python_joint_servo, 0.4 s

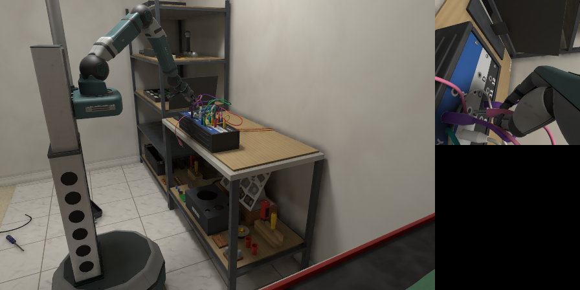R joints -26 44 111 -28 -48, 615 253 957, 55 -23 -81, 47 88 6, 2, tips 16 34 124, 16 57 125, 6 45 62. Torso joints 734. Base. Camera 2 -1338 1339, 40 85 -35, 91 -42 0
arm.servo_j([-0.451, 0.773, 1.945, -0.497, -0.833])
arm.gripper.move(0.002)
arm.move_thumb(0.016, 0.034, 0.124)
arm.move_index(0.016, 0.057, 0.125)
arm.move_middle(0.006, 0.045, 0.062)
torso.move(0.734)
base.move(0.000, 0.000, 0.000)

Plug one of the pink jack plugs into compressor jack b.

arm.servo_j([-0.448, 0.811, 1.925, -0.509, -0.798])
arm.gripper.move(0.000)
arm.move_thumb(0.019, 0.056, 0.116)
arm.move_index(0.021, 0.032, 0.115)
arm.move_middle(0.006, 0.045, 0.063)
